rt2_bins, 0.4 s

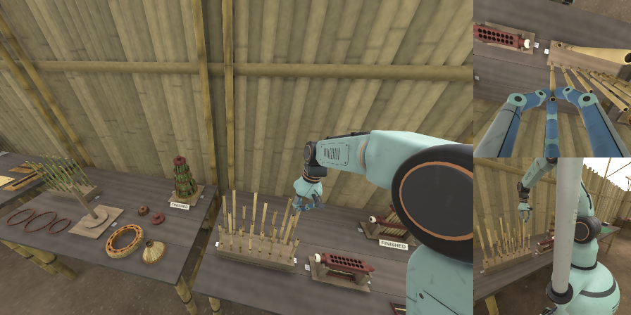R 508 54 345, 0 0 -100, 32 95 0, 8, tips 0 -10 147, 11 6 147, -11 6 146. Base. Head 11 34. Camera 58 227 854, 82 16 -56, 19 -98 0

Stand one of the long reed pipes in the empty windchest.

0 126 121 183 128 128 130 240 128 137 122 117 122 119 139 122 119 128 128 128 128 128
